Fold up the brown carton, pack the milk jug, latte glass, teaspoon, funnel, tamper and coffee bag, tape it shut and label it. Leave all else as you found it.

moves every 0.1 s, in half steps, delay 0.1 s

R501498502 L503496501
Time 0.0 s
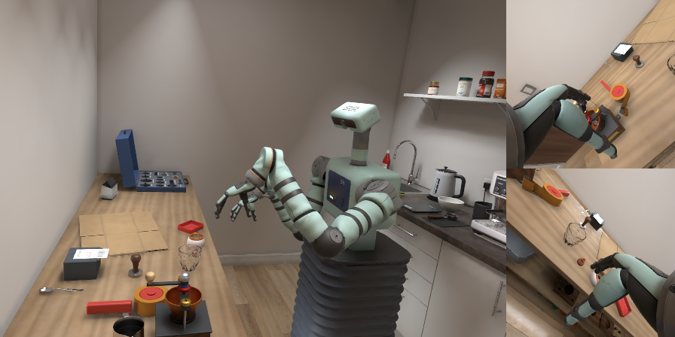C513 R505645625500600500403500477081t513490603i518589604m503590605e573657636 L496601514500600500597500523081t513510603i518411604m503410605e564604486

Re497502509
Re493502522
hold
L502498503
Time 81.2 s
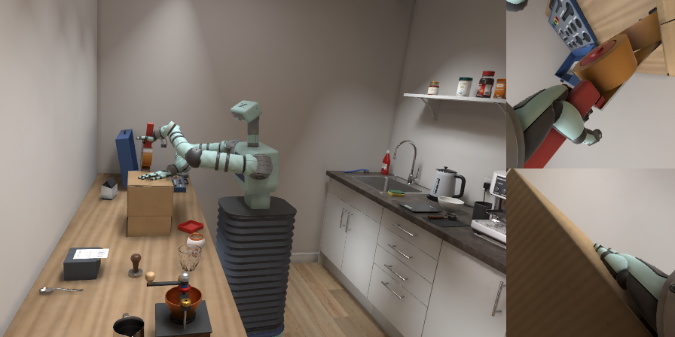C513 R389638687464588470430453445025t546587562i522620581m504629585e409606786 L358587726405521477516467407000t504483603i516471569m505473566e444589660

Ri499496504m498497504 L505498487496498491500
Ri499497504 L509490474492500496500
L510482469499502498500
Rm498496504 L511476466507500500500
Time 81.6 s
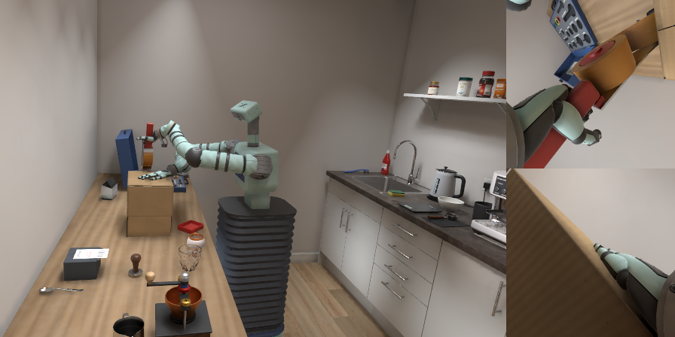C513 R389638687464588470430453445025t546587562i522620582m504629586e409606786 L359587724406524476516468407000t504483603i516471570m505473567e444589657

Rt500500501i500498503 L511474463511500502500
Ri500496504 L511478463512500504500
Rt501499501i500495505 L511480463512502504500
Ri500494506 L512482460512502504500
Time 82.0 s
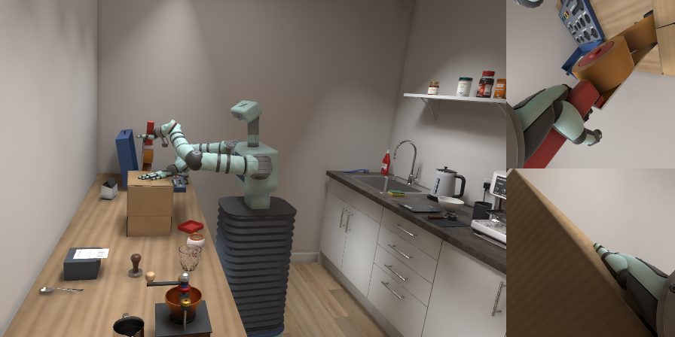C513 R389638686464588470431453445025t547587562i522620582m503629586e409607786 L361582718405523479517481403000t504484603i516471570m505473567e446592649

Ri501498502 L512484460512500504500
L511482463512500504500
Ri500498501m499497503 L511480466509500503500
Rt500500501i500498501 L509478467507500503500
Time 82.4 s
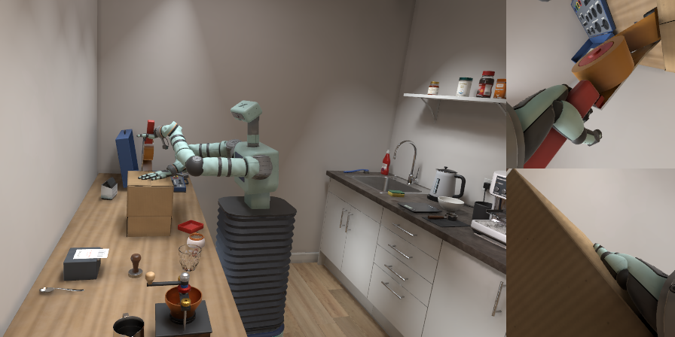C513 R389638686463588470431453446025t547587563i522620582m503628586e409607786 L363579711404521482518495402000t504484603i516471570m505473567e448596642

Ri500498501 L510480472503502501500
Ri501498500m499498503 L510486472502502499500
Rt500499500 L508490470500500500500
Rt500500501i501495503m499497503 L507494471497500499500
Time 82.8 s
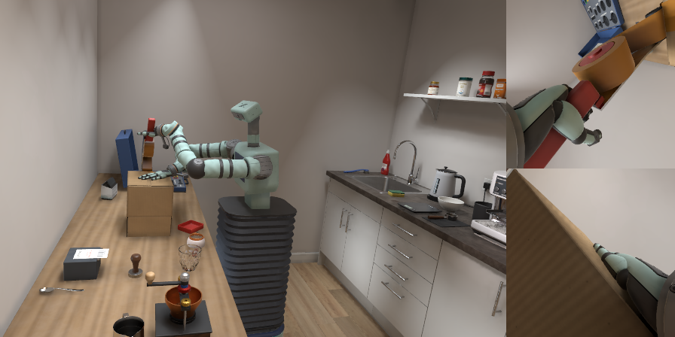C513 R389638686464588470430453446025t547587562i522620582m503629586e409607786 L365575705404520483517502402000t504484603i516471570m504473566e450597637

Ri501498501m499495505 Le505504489
Rt500500501i501500499 L501502494
Rt501499501m499498502
Ri500501499m499497502
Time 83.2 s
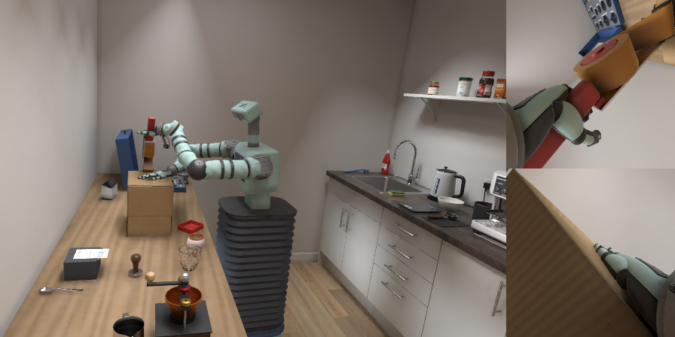C513 R390638686464588470430453445024t546588562i523620580m503629586e409607786 L366574702404521483517501402000t502483603i516471569m504473566e450597636

Ri500498503m500497503 L501502497
Ri500499502 L502502492
Rt501499501i499499502m500496504 L504502485500500500500
L504502481
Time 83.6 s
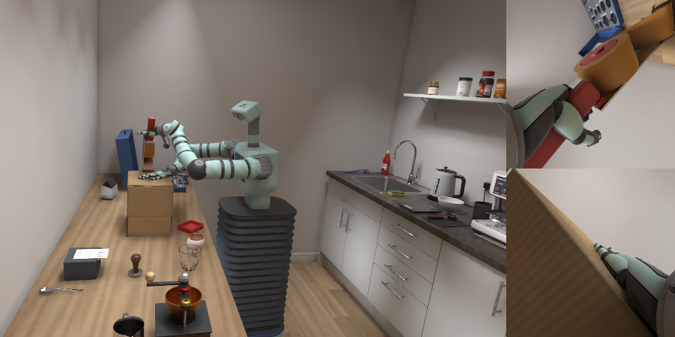C513 R389638686464589471430454445025t546587562i523620580m503629585e409606786 L366574701404521483518501402000t502483603i516471569m504473566e451597635

Ri499499502 L505502479
Rt501499501m500496505 L507502478500500500500
Ri499500501 L506502474
Ri499499502 L509502467
